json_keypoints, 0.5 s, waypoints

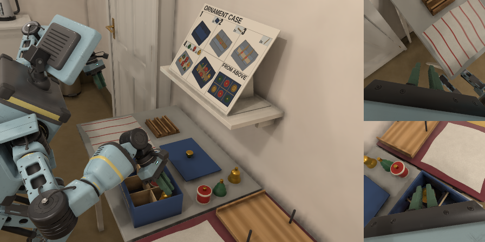R 480 -531 874, 42 -44 -79, -71 -70 1, 11. L 450 224 931, 25 -33 -91, -75 -66 3, 22. Base. Camera 146 -1172 1587, 42 74 -52, 89 -46 7
{"right": {"points": [428.6, -477.7, 968.8, 490.8, -519.7, 873.9, 468.4, -541.7, 874.2]}, "left": {"points": [419.6, 263.2, 1040.2, 434.6, 210.3, 931.5, 465.7, 237.8, 930.4]}, "base": [0.0, 0.0, 0.000]}

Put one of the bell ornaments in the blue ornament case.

{"right": {"points": [428.6, -478.0, 943.1, 496.2, -514.8, 848.2, 463.0, -547.3, 848.5]}, "left": {"points": [419.6, 263.4, 1040.1, 434.6, 210.4, 931.5, 465.7, 237.9, 930.3]}}
